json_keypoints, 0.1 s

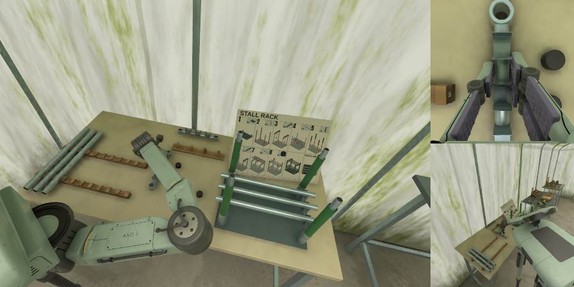R 658 146 29, 38 21 -90, 50 -86 1, 20. Base. Camera 313 -408 781, 57 44 -70, 67 -74 9
{"arm": {"points": [612.2, 120.7, 137.3, 648.1, 163.3, 29.2, 668.1, 129.0, 29.6]}, "base": [0.0, 0.0, 0.000]}

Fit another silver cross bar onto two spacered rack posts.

{"arm": {"points": [612.4, 120.4, 153.3, 653.1, 154.8, 45.3, 663.1, 137.5, 45.5]}}
